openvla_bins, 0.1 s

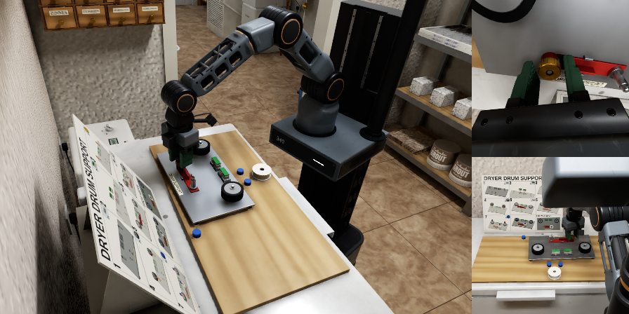R -154 4 1009, -6 82 57, 74 42 -52, 34. Camera 657, 6 -81 -58

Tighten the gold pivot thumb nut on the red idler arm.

128 128 128 128 128 128 46
